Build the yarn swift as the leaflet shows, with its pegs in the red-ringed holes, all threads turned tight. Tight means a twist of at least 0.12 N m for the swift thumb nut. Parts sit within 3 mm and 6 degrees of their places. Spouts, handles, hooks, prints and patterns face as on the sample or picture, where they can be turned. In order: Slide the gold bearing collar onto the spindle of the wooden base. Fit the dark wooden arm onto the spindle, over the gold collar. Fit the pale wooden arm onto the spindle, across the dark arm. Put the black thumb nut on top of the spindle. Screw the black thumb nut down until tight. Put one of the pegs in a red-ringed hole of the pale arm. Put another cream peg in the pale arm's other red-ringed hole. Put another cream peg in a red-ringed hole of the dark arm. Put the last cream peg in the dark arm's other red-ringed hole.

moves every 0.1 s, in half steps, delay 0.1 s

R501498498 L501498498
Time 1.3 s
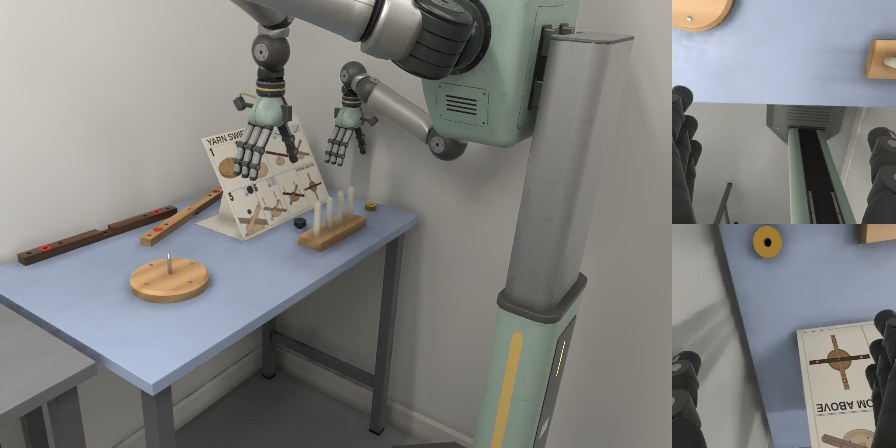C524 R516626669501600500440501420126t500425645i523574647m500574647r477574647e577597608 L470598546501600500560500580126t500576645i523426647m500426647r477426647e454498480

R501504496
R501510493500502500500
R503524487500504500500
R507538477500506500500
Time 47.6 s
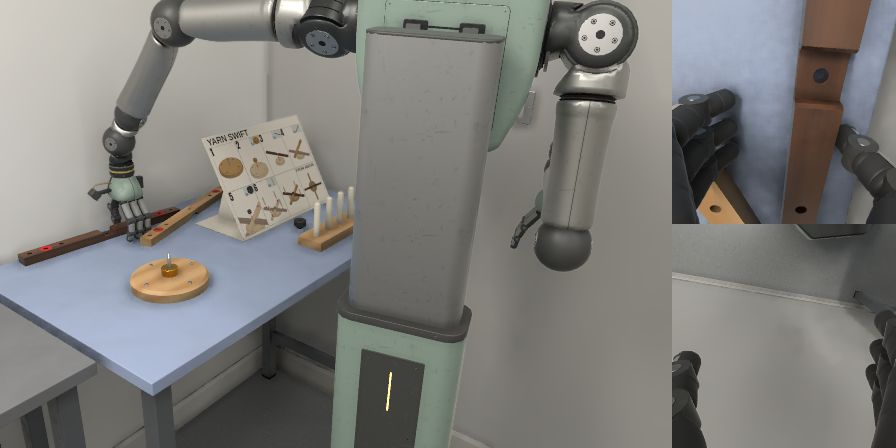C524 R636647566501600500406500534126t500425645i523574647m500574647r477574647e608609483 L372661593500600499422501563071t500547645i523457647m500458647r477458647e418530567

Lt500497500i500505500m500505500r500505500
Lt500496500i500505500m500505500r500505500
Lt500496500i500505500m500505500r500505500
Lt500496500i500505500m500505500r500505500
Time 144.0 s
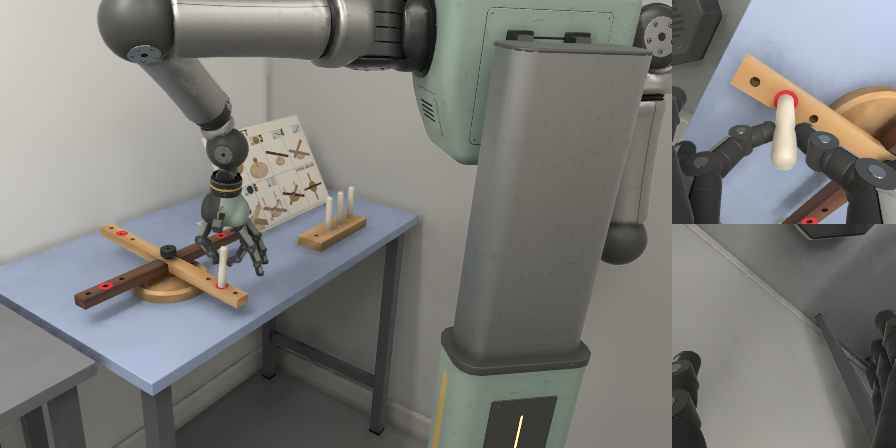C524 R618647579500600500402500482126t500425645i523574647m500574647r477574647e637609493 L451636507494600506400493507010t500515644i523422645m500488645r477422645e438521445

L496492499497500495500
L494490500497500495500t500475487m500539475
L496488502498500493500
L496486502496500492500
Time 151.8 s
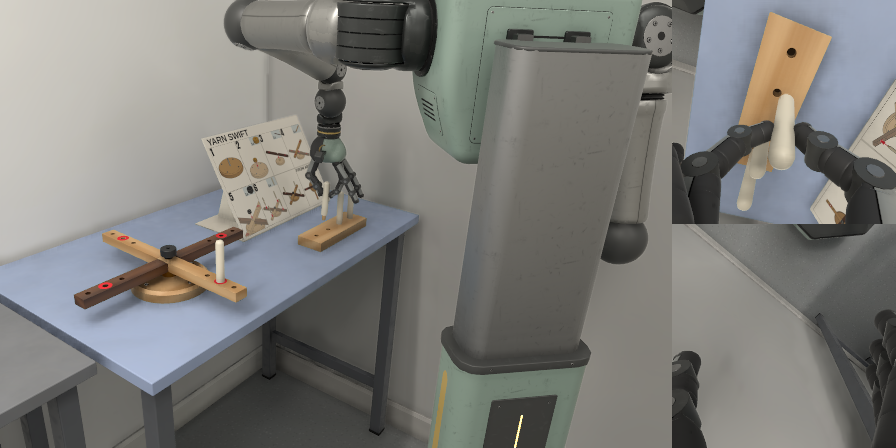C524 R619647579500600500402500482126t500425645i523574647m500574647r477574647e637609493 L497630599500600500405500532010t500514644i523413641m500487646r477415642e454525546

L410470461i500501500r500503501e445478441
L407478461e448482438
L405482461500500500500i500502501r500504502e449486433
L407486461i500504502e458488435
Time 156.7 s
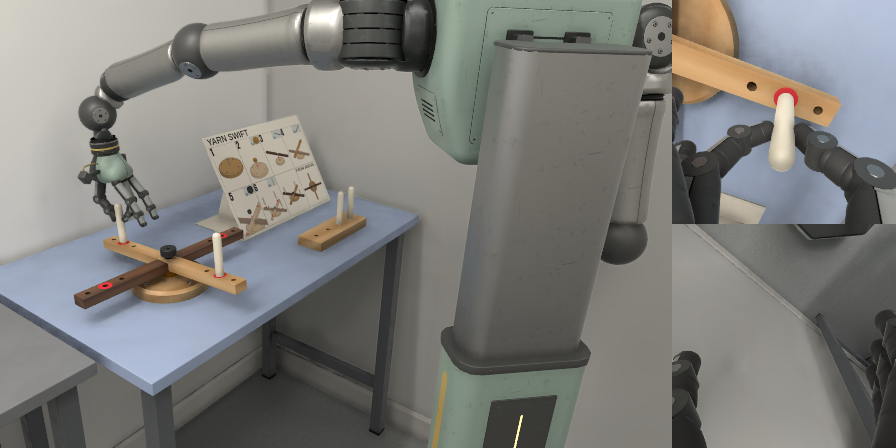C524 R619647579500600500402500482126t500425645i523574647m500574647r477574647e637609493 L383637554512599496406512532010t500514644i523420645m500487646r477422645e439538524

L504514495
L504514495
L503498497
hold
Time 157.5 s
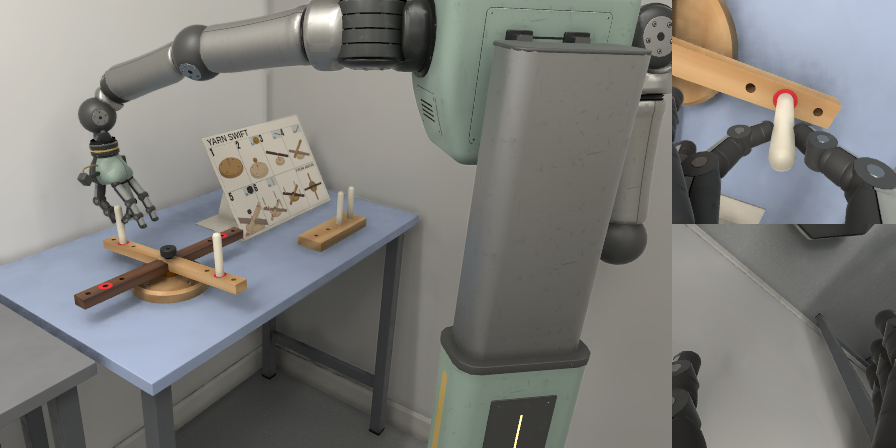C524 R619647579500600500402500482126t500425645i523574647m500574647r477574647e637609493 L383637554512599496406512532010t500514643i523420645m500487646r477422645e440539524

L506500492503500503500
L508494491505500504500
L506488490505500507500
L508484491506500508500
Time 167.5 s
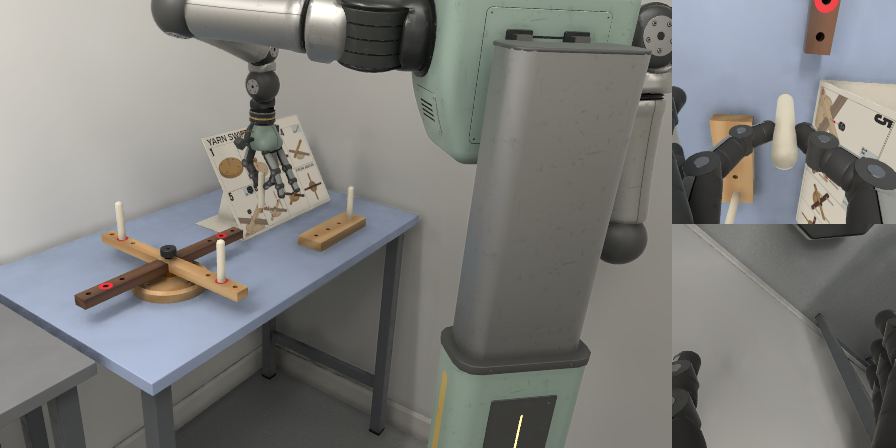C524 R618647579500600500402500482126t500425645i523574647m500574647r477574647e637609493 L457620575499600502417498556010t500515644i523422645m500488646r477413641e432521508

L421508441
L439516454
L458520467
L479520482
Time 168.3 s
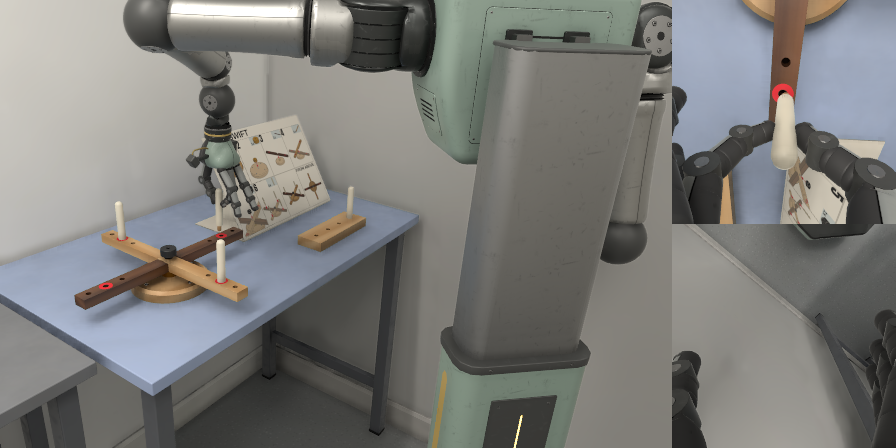C524 R618647579500600500402500482126t500425645i523574647m500574647r477574647e637609493 L439627562499600503417497555010t500515644i523422645m500488646r477413641e429524495

hold
hold
hold
L504496501
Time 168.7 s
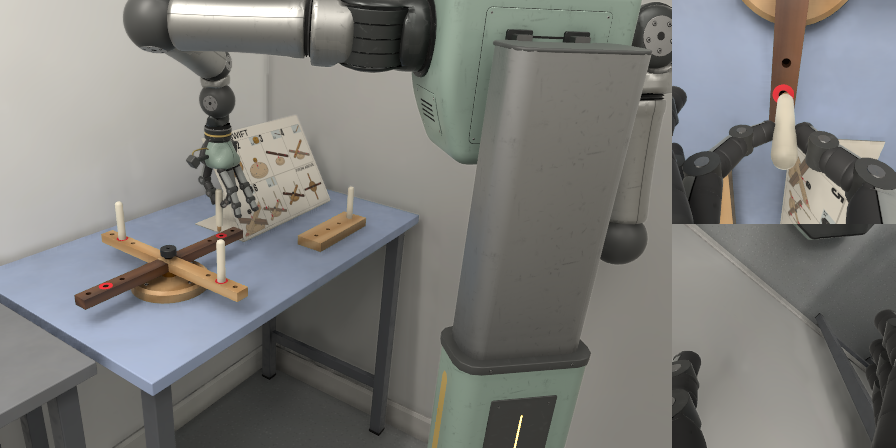C524 R618647579500600501402500482126t500425645i523574647m500574647r477574647e637609493 L439627562499600503417497555010t500515644i523422645m500488646r477413641e429524494

hold
hold
hold
L504500498
L504504498e499494507
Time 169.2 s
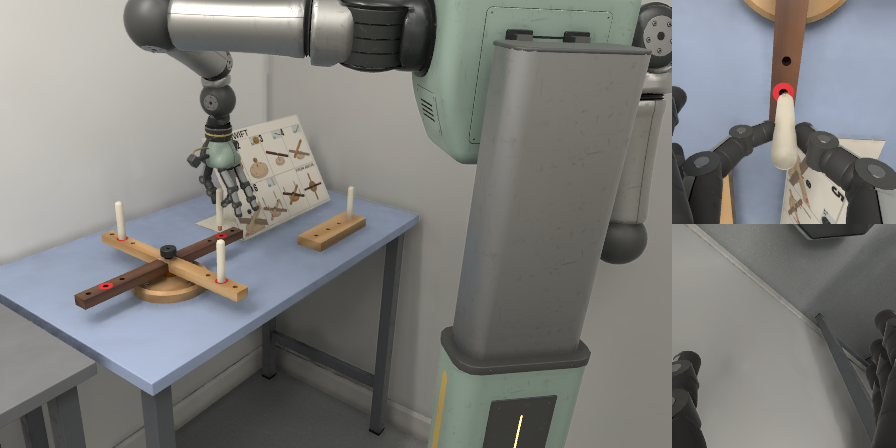C524 R618647579500600500402500482126t500425645i523574647m500574647r477574647e637609493 L439627562499600503417497555010t500515644i523422645m500488646r477413641e429524495

L504506498
L506506500
L505508497
L504510498
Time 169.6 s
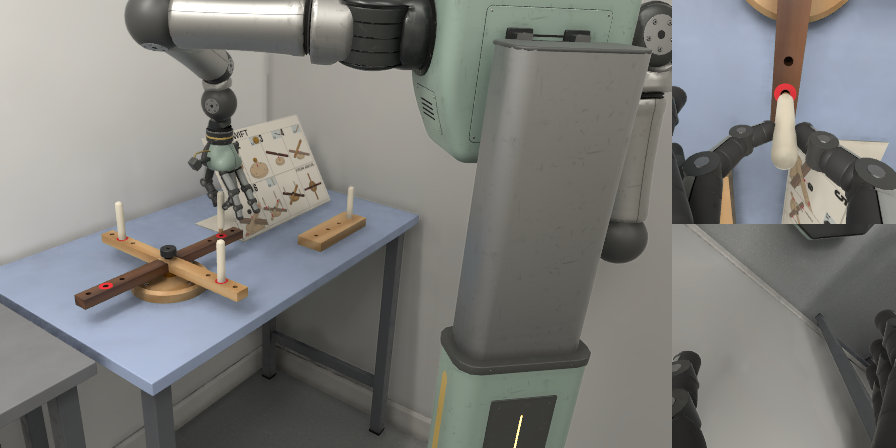C524 R618647579500600500402500482126t500425645i523574647m500574647r477574647e637608493 L440629562499600503417497555010t500515644i523422645m500488646r477413641e429523496

L503510500
L503508500496500502500
L503506503493500502500
L503506505493500502500
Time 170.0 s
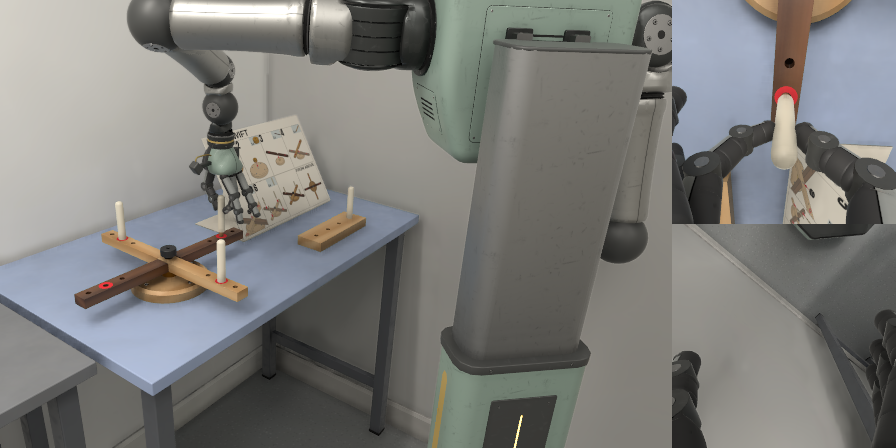C524 R618647579500600501402500482126t500425645i523574647m500574647r477574647e637608493 L440631563498600500417498556010t500515644i523422645m500488646r477413641e430524499

L503508505493500502500
L503508505492500501500
L503508503
L501508498
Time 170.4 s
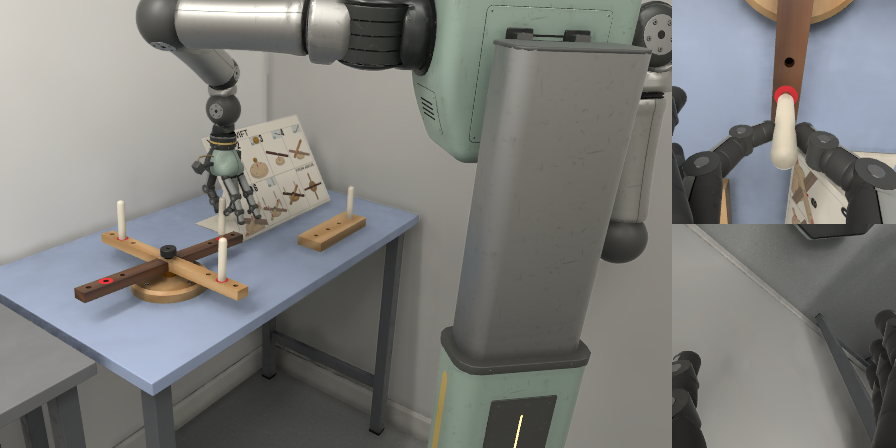C524 R618647579500600500402500482126t500425645i523574647m500574647r477574647e637608493 L440633564498600495417501556010t500515644i523422645m500488646r477413641e431524505

L501510496499500502500
L501512496
L501514496
L500514497
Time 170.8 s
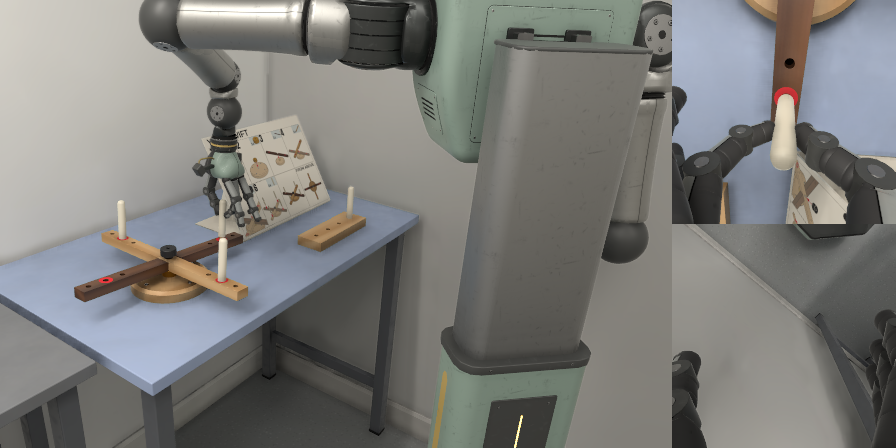C524 R619647579500600501402500482126t500425645i523574647m500574647r477574647e637608493 L440635564497600495417501556009t500515644i523422645m500488646r477413641e431525506

L500516497
L500516494
L500516494
L501514496
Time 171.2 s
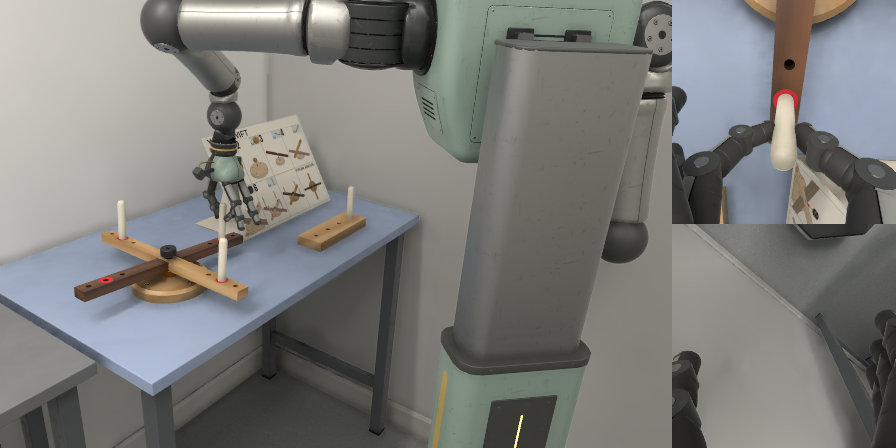C524 R619647579500600500402500482126t500425645i523574647m500574647r477574647e637608493 L440637564497600495417501556009t500515644i523422645m500488646r477413641e431525507

L501498498
L501498496
hold
L501500496
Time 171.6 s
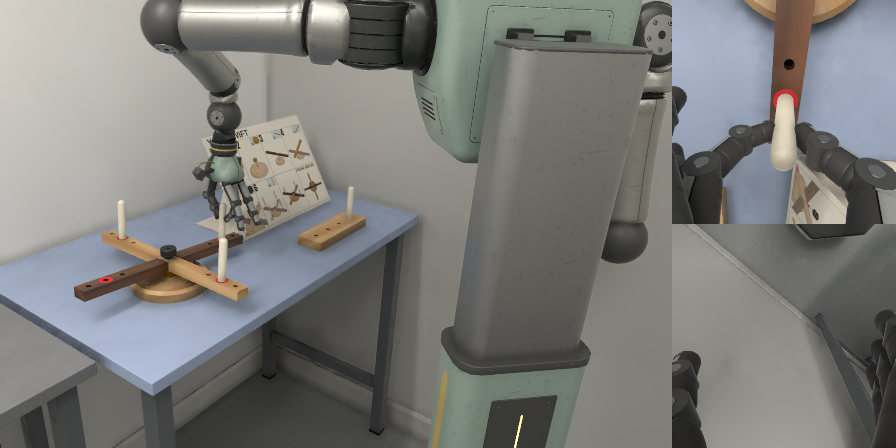C524 R618647579500600500402500482126t500425645i523574647m500574647r477574647e637608493 L440637564497600494417501556009t500515643i523422645m500488646r477413641e431525507

hold
hold
L500496494503500500500
L499492492505500497500
L498490490507500495500
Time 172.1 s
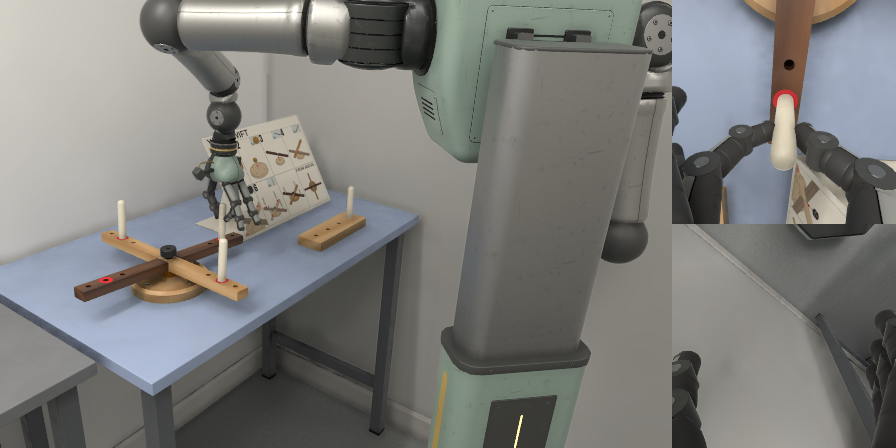C524 R619647579500600500402500482126t500425645i523574647m500574647r477574647e637608493 L440636564498600496417501556010t500515644i523422645m500488646r477413641e431525504

L499488492507500495500t500480491m500532482
L498488493507500495500t500493498m500512496r500499500
L500488494507500495500t500501500m500501500
Lm500499500
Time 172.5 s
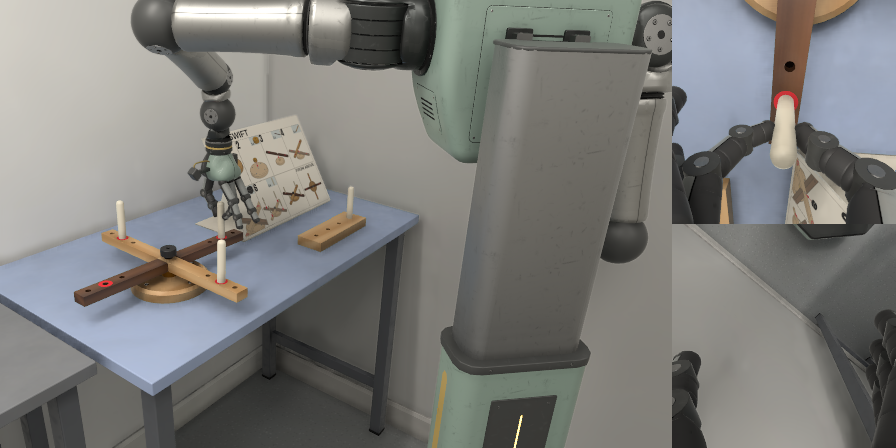C524 R618647579500600500402500482126t500425645i523574647m500574647r477574647e637608493 L439634563502600501417501555011t500516644i523422645m500487647r477413641e430525498

Lt500500499
Lt500500499m500500499r500501501
Lt500503499i500498499m500498499r500501501
Lt500508500i500491496m500492499r500495497
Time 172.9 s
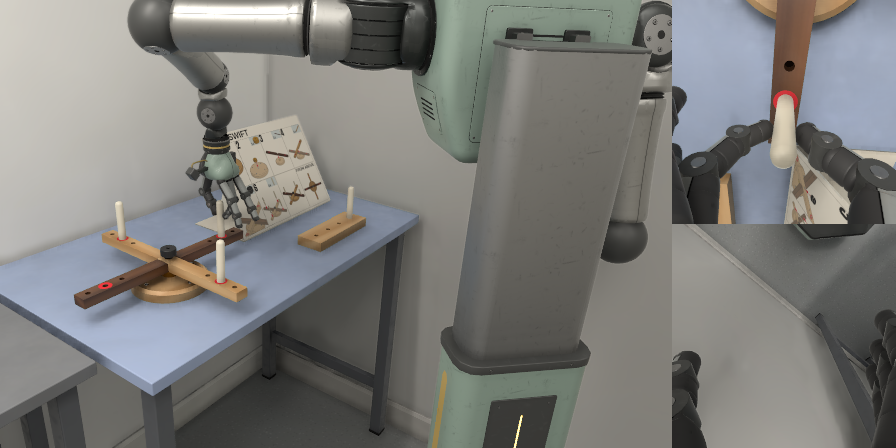C524 R618647579500600500402500482126t500425645i523574647m500574647r477574647e637608493 L439634562502600501417501556015t500518644i523422645m500484647r477413641e429525498

L503494497t500510501i500486493m500490500r500492494
L503484497t500507501i500483490m500493500r500488491
L501472498t500503501i500486490
L503454500i500489492r500493495
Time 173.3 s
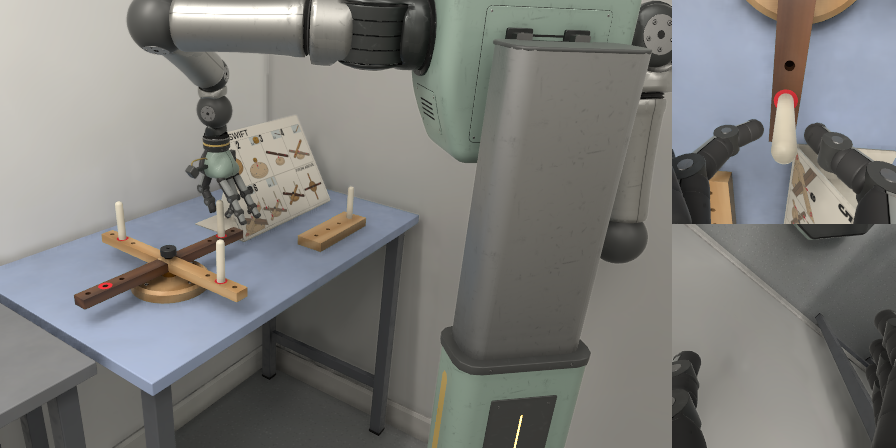C524 R618647579500600500402500482126t500425645i523574647m500574647r477574647e637608493 L439631562502600502417501556032t500526644i523405635m500476646r477404635e429524497

L510444503i500493494r500496496
L522440514r500496496
L542448528i500499499
L565462547i500496496
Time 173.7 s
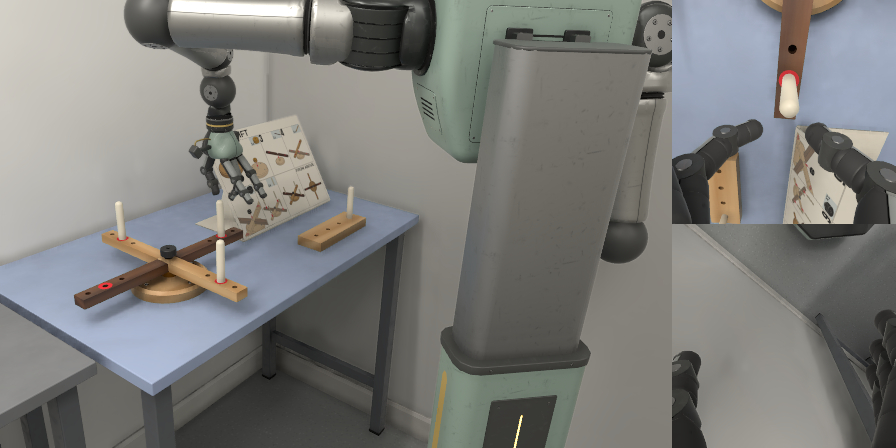C524 R618647579500600501402500482126t500425645i523574647m500574647r477574647e637608493 L442620565502600502417501556032t500526645i523401632m500476646r477400631e429522496

L581478559i500496496e519486579
L586488565499500502500i500496496e526482593
L586494565
L586496562
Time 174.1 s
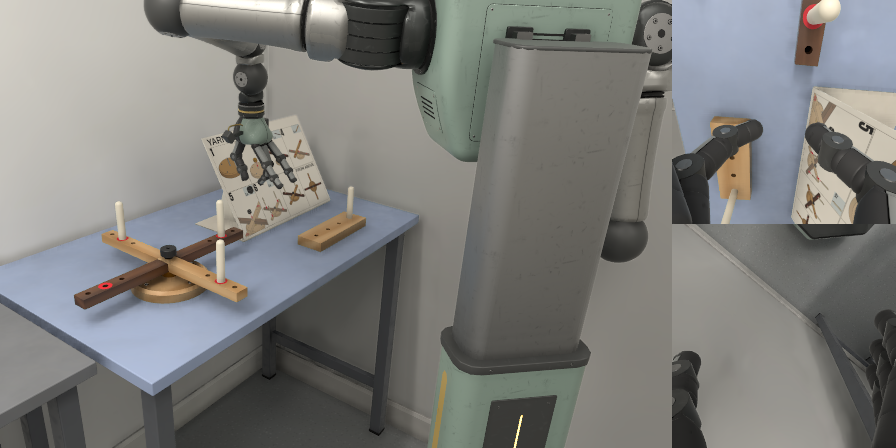C524 R619647579500600500402500482126t500425645i523574647m500574647r477574647e637607493 L461616580502600501417501556032t500526645i523401632m500476646r477398629e434518516

L584500558
L587500561500502500500
L585502561e554496585
L586504562e564484586
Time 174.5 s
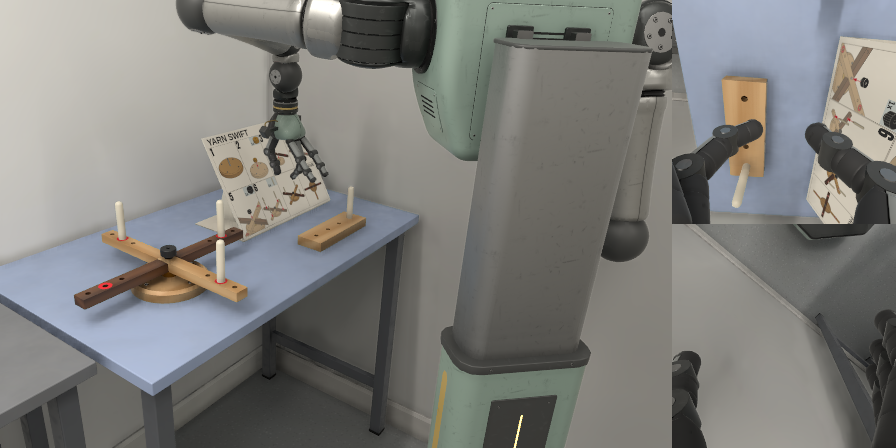C524 R618647579500600500402501482126t500425645i523574647m500574647r477574647e637608492 L479617594502600500417501556032t500526645i523401632m500476646r477398629e444519535

L583504563500500503500e568488581
L582504561e570500575
Re499500504 L585508561e578508572
L583510560e583514565
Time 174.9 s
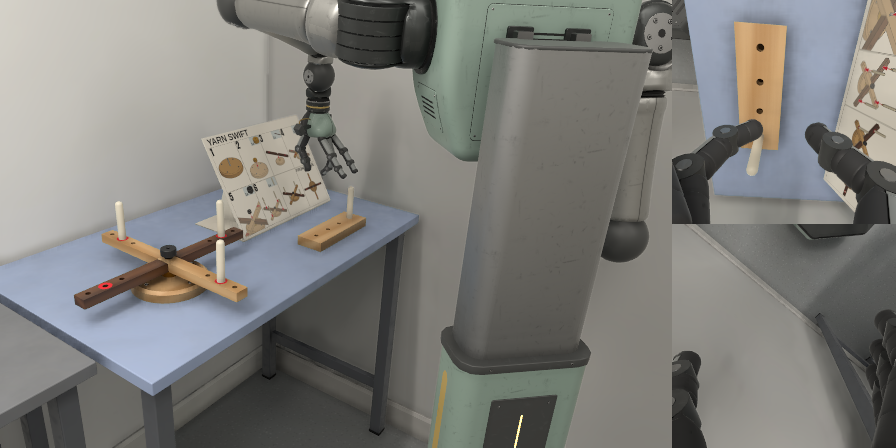C524 R619647579500600500402500482126t500425645i523574647m500574647r477574647e637608492 L495618606500600500417500556032t500526645i523401632m500476646r477398629e456517548

Re499506504 L583514560500500500500e587518561
L579516559e592516555
Re500494500 L571522550e586520547
L554530535
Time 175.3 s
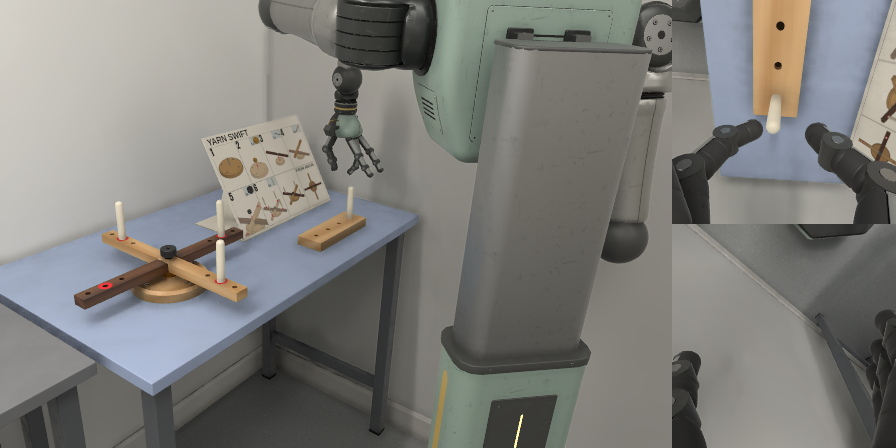C524 R619647579500600500402500482126t500425645i523574647m500574647r477574647e637608493 L514623621500600499417501556032t500526645i523401632m500476646r477398629e479521564

L533526523
L512522508
L500516500
hold
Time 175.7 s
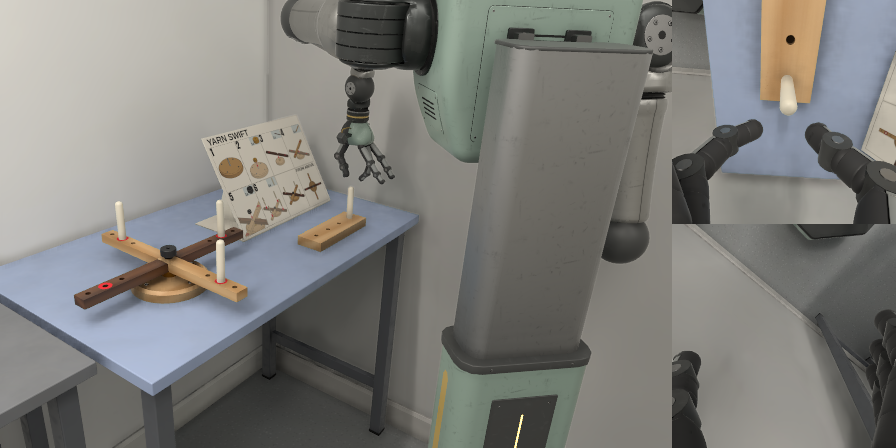C524 R619647579500600500402500482126t500425645i523574647m500574647r477574647e637608492 L518628624500600500417500556032t500526645i523401632m500476646r477398629e485525566

hold
hold
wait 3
L498500496
hold
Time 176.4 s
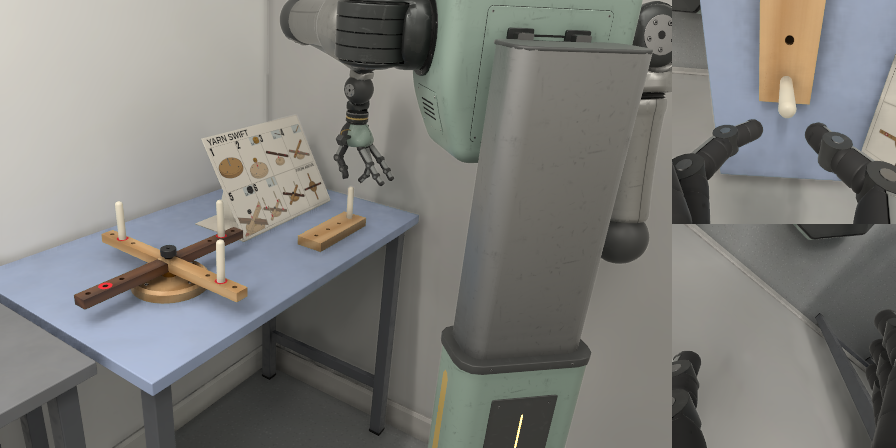C524 R619647579500600500402500482126t500425645i523574647m500574647r477574647e637608493 L518629624500600500417500556032t500526645i523401632m500476646r477398629e484525566

L498498496
hold
hold
L498508499
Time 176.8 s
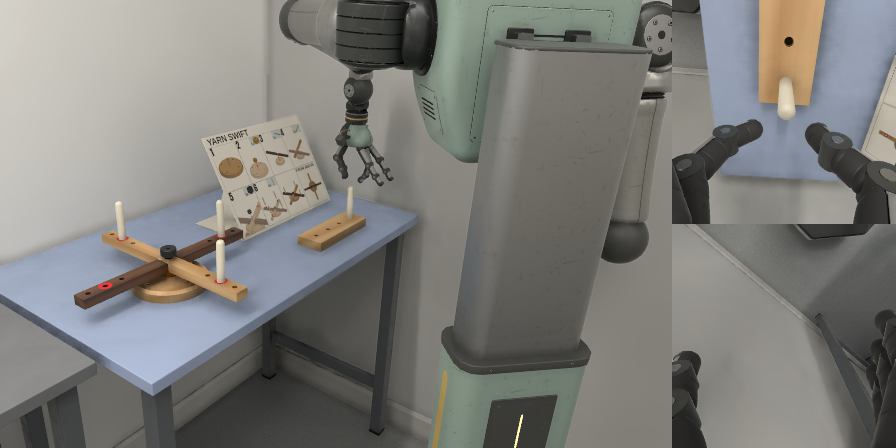C524 R619647579500600500402500482126t500425645i523574647m500574647r477574647e637608493 L518629624500600500417500556032t500526645i523401632m500476646r477398629e484525566

L497520497
L497532497
L497538497500500503500
L500542497
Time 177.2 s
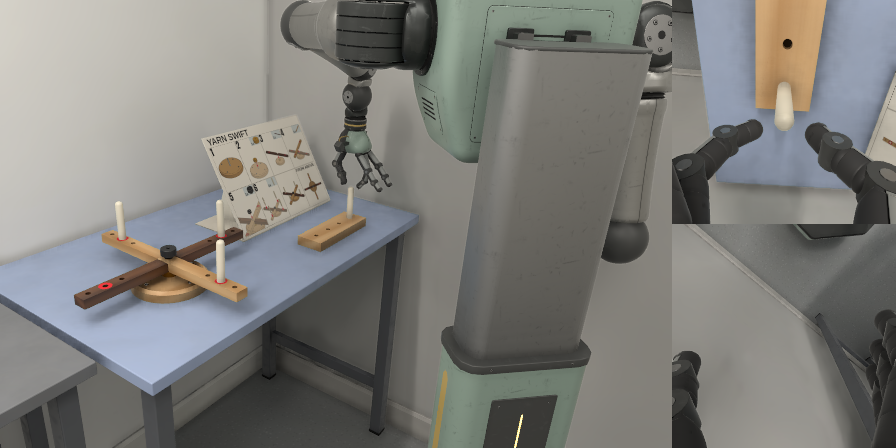C524 R619647579500600500402500482126t500425645i523574647m500574647r477574647e637608493 L517634624500600500417500556032t500526645i523401632m500476646r477398629e485528566

L501538498t500499500i500497497m500501500
L500530497t500495500m500504500
L498518499
L500510497m500504500
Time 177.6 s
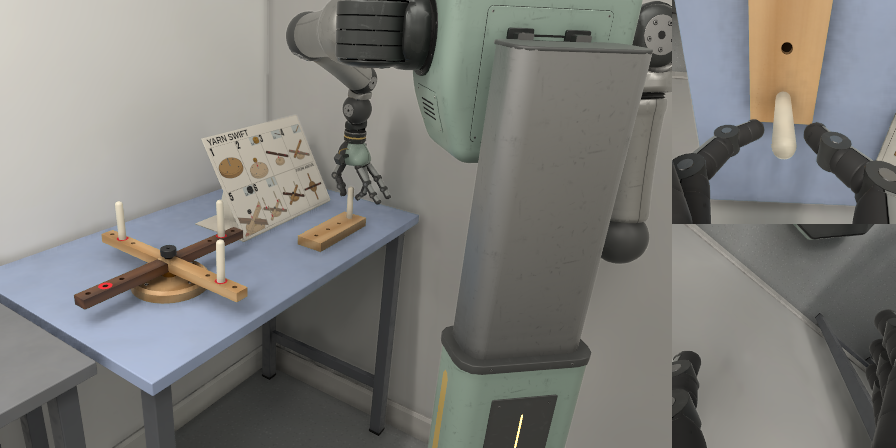C524 R619647579500600500402500482126t500425645i523574647m500574647r477574647e637608493 L517642624499600500417499556026t500523645i523401633m500479646r477398629e488534567

L500508497t500495500m500504500
Lm500504500
Lt500496500m500504500
Lt500496500i500496496m500504500
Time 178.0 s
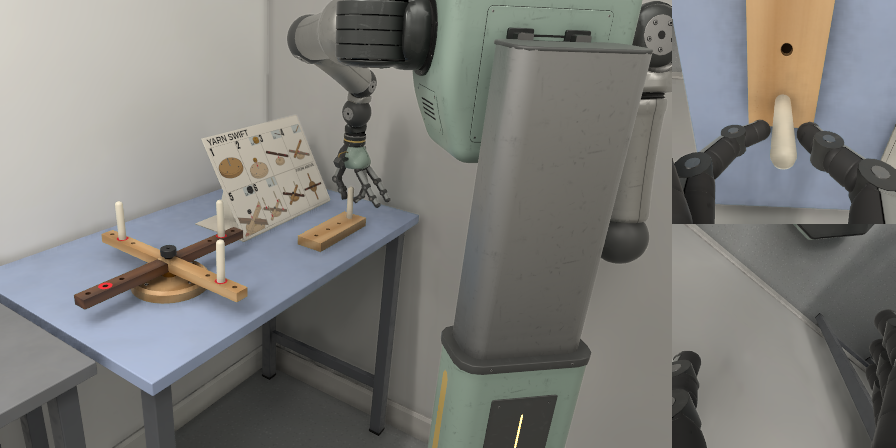C524 R619647579500600500402500482126t500425645i523574647m500574647r477574647e637608493 L517644624499600500417499556018t500518645i523402633m500483646r477398629e488535567

Lt500496500m500504500
Lt500496500m500504500
Lt500495498m500508497r500500501
Lt500485493i500499499m500524488r500504503
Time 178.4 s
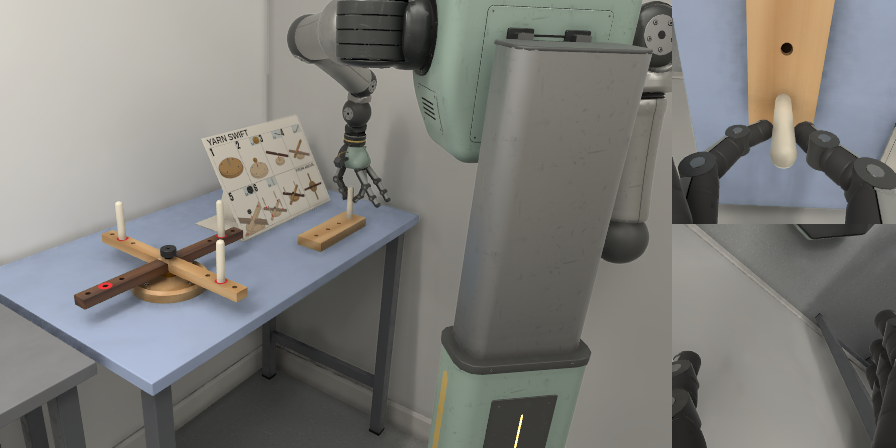C524 R619647579500600500402500482126t500425645i523574647m500574647r477574647e637608493 L517643624499600500417499556013t500516645i523402633m500485647r477398629e488535567

L500490497t500476487i500502501m500537477r500506505
L500482497t500474486i500504503m500539475r500506505
L500474497t500474486i500505503r500506505
L500472494i500503502r500506505
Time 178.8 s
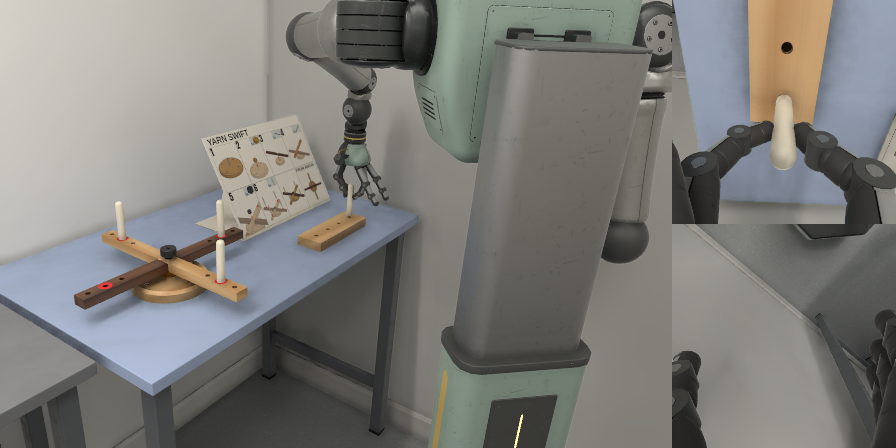C524 R619647579500600500402500482126t500425645i523574647m500574647r477574647e637608493 L517640624499600500417499556010t500514644i523409639m500487646r477404634e487533566

L493464489i500501501r500507505
L484456481r500507504
L467452462i500498499r500507504
L447454442r500507504
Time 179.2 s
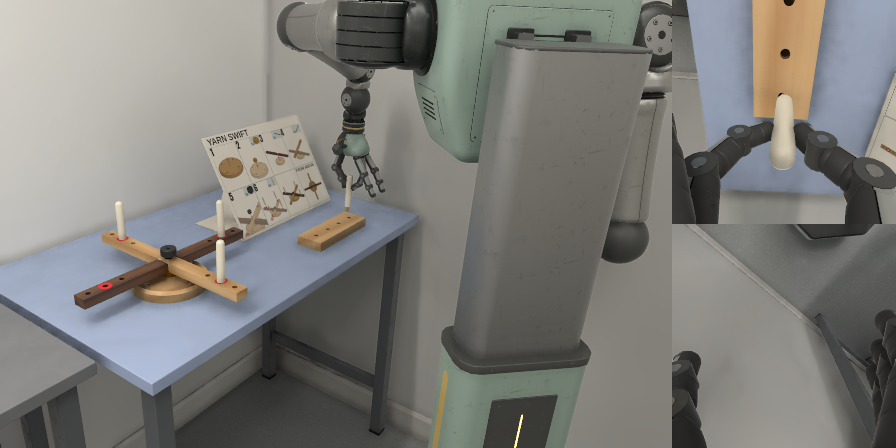C524 R619647579500600500402500482126t500425645i523574647m500574647r477574647e637608493 L514632620499600500417499556010t500514644i523411640m500487646r477412640e479527564

Re499500504 L435462429r500507504e409466452
Re500500506 L431470423r500507504e413472445
L431478423e419480441
L431482423e421484436
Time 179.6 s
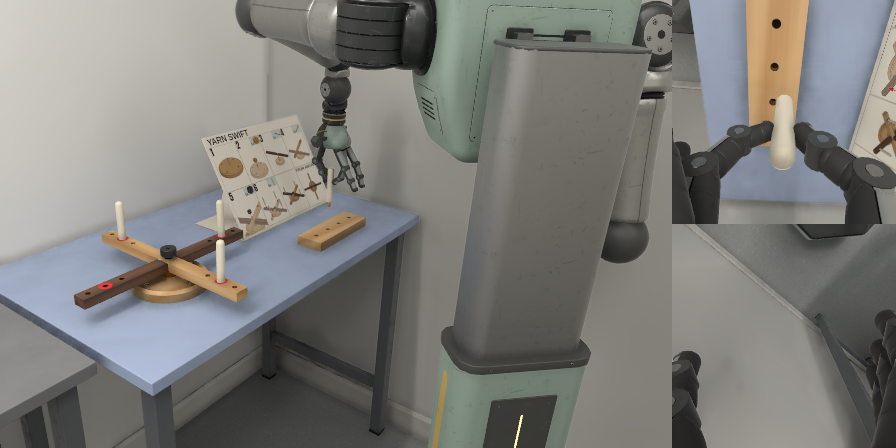C524 R619647579500600500402500482126t500425645i523574647m500574647r477574647e637608493 L501626606499600500417499556010t500514644i523411640m500487646r477419644e464522555

L431482423500500500500e425486428
L430484422e433490425
Re497502503 L428488421e438494421
L430488422e444494418
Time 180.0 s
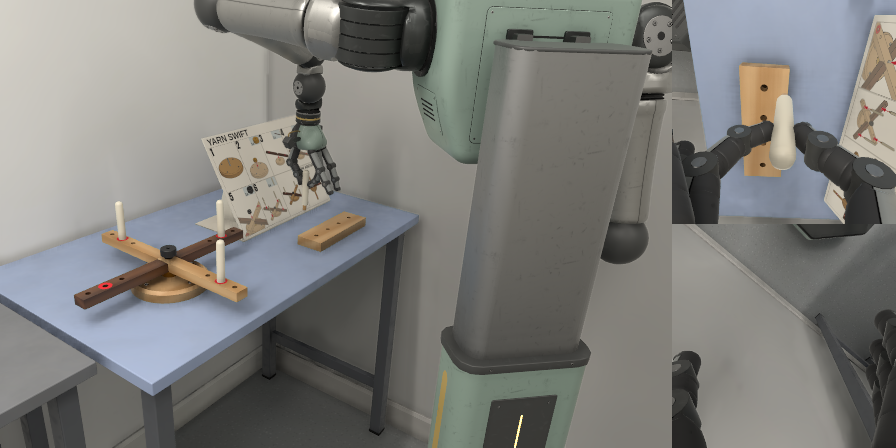C524 R619647579500600500402500482126t500425645i523574647m500574647r477574647e637609493 L483622587499600501417499556010t500514644i523411640m500487646r477421645e444518533

L428490424
L430492422
L428490424
L430492422
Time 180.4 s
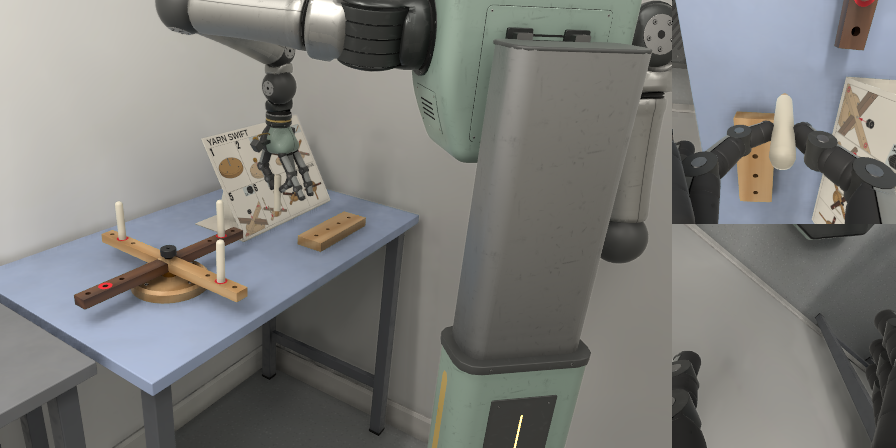C524 R618647579500600500402500482126t500425645i523574647m500574647r477574647e637608493 L467620570500600501417499556010t500514644i523411640m500487646r477421645e433519512

L430494422500500500500
L430494425
L430494425
L430494425
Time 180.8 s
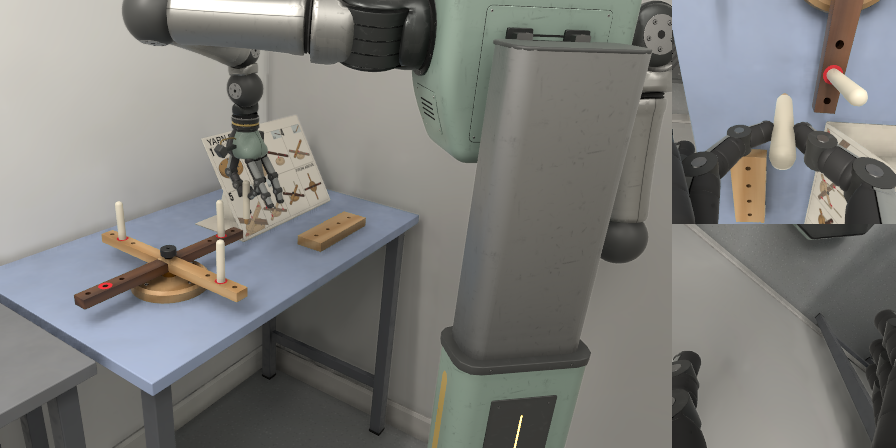C524 R618647579500600500402500482126t500425645i523574647m500574647r477574647e637608493 L453619555500600501417499556010t500514644i523411640m500487646r477421645e429521494

L428494424
L428496424
L428498424500500500500
L428498424
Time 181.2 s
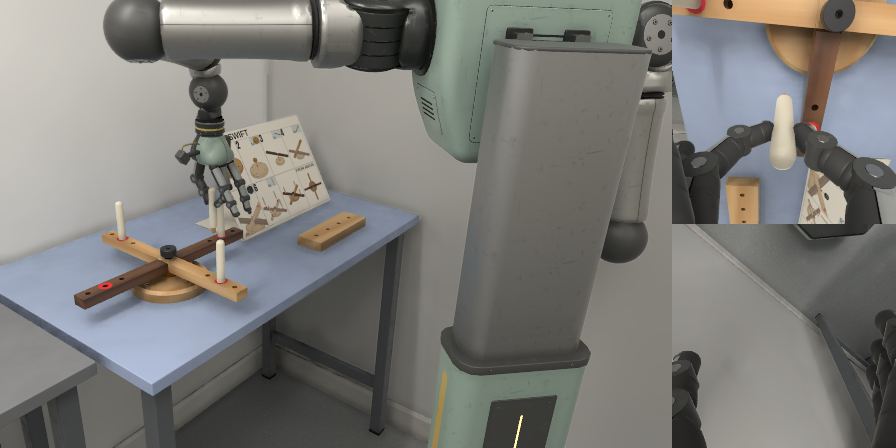C524 R618647579500600500402500482126t500425645i523574647m500574647r477574647e637608493 L435619537500600501417500556010t500514644i523411640m500487646r477421645e430526467

L427498425e518500426
L427500425e518484439
L427500425e517472446
L426500427e518470457
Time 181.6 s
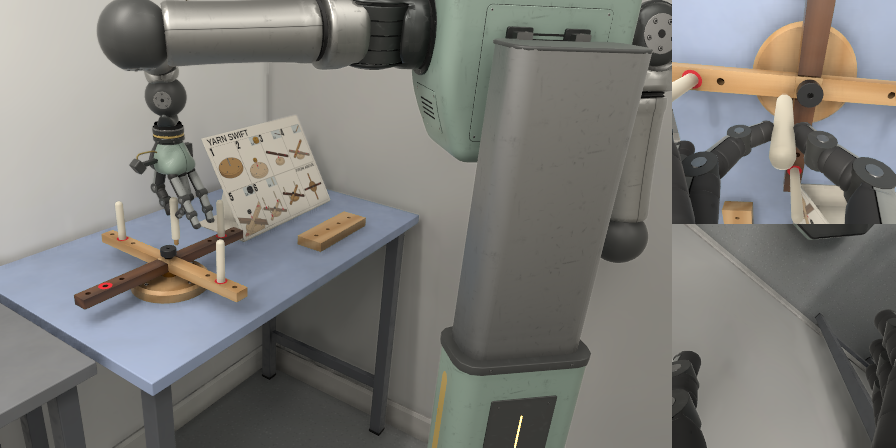C524 R618647579500600500402500482126t500425645i523574647m500574647r477574647e637608493 L419619520501600501417500556010t500514644i523411640m500487646r477421645e435524453

L426502427
L426506427
L429512429
L433516433
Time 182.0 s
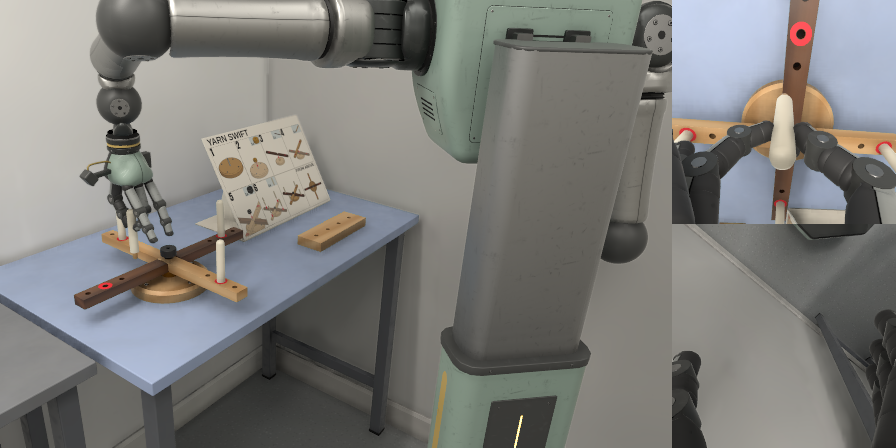C524 R618647579500600501402500482126t500425645i523574647m500574647r477574647e637608493 L402621505501600501417500556010t500514644i523411640m500487646r477421645e437520446

L450520450
L466524466e499510502
L484524481e497512503
L497518495e496506505
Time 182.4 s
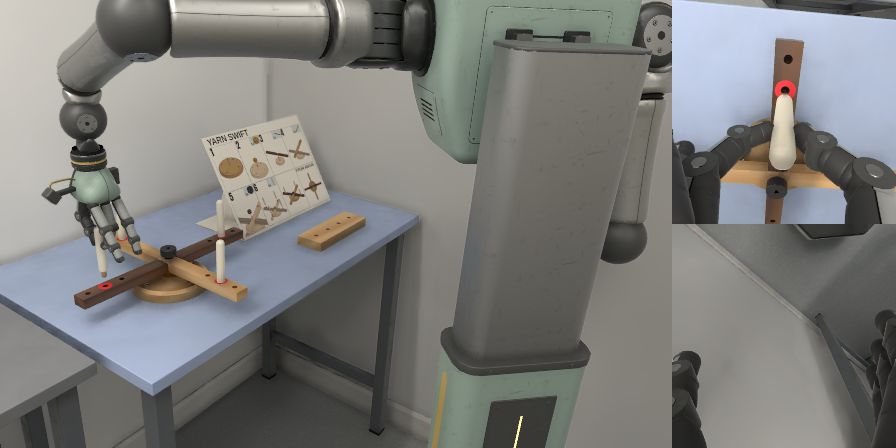C524 R618647579500600500402500482126t500425645i523574647m500574647r477574647e637609493 L394625497501600501417500556010t500514644i523411640m500487646r477421645e437521446

L503508500502500501500e499502502
hold
hold
hold
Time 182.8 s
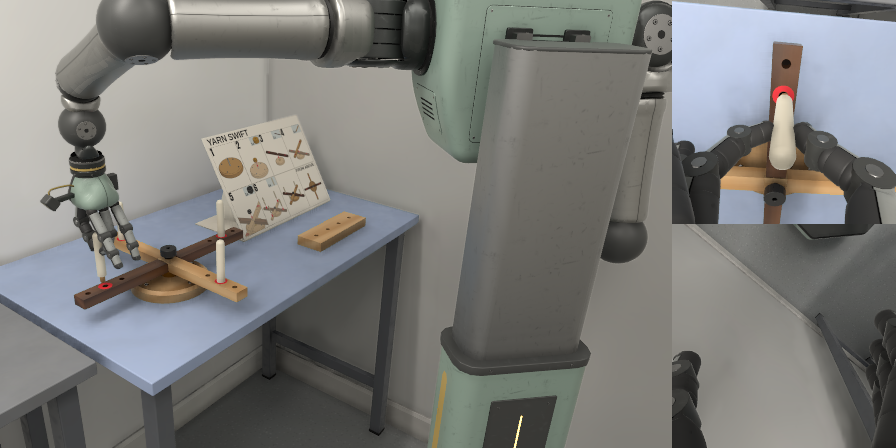C524 R618647579500600500402500482126t500425645i523574647m500574647r477574647e637608493 L394627497500600502417499556010t500514644i523411640m500487646r477421645e437521446

hold
L503498500
L504498501
hold
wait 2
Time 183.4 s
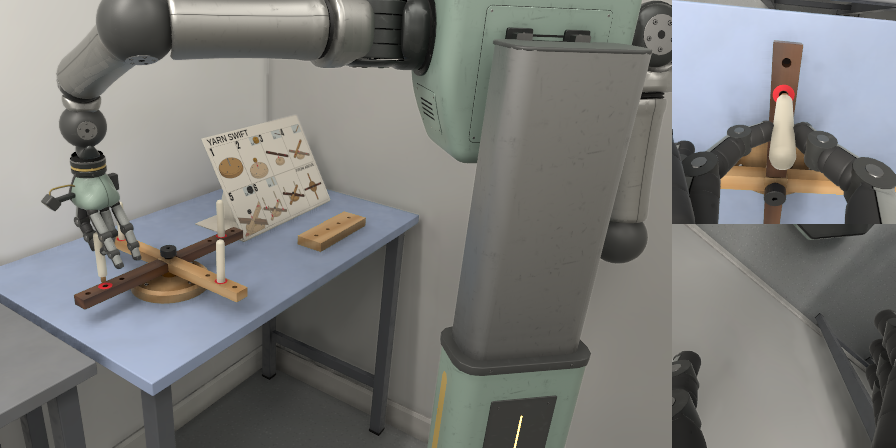C524 R618647579500600500402500482126t500425645i523574647m500574647r477574647e637608493 L394627497500600502417499556010t500514644i523411640m500487646r477421645e437521447

L504498498
L506502500
L506506500
L504508501
L503508500
L501508498
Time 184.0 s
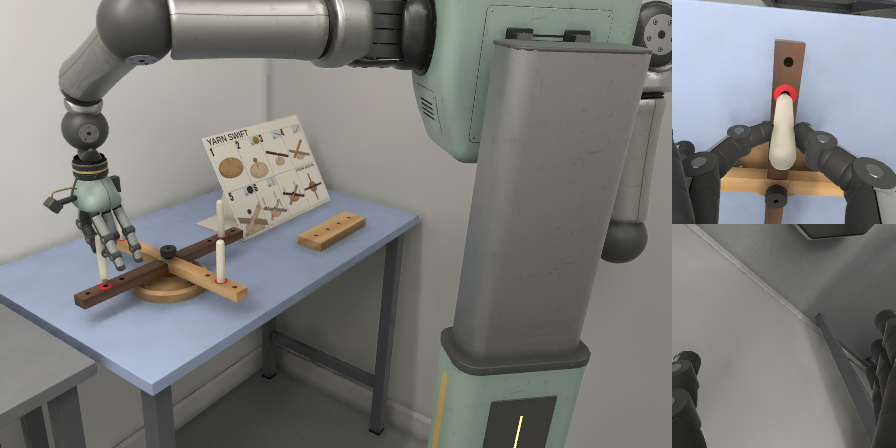C524 R618647579500600500402500482126t500425645i523574647m500574647r477574647e637608493 L394629497500600502417499556010t500514644i523411640m500487646r477421645e437522447

L501508496501500498500
L500506494504500495500
L497506495505500494500
L497506495505500494500
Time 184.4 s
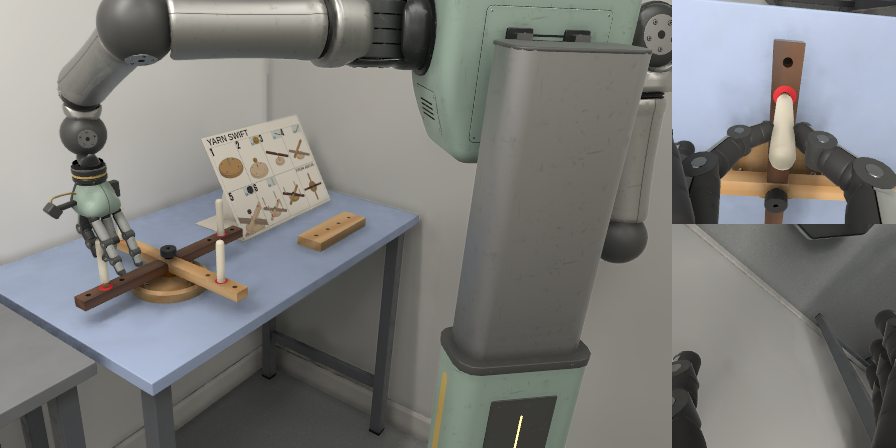C524 R618647579500600500402500482126t500425645i523574647m500574647r477574647e637608493 L394631497503600504417500556010t500514644i523411640m500487646r477421645e436522448

L498508496504500495500
L500508497503500497500
L500508497
L503510497
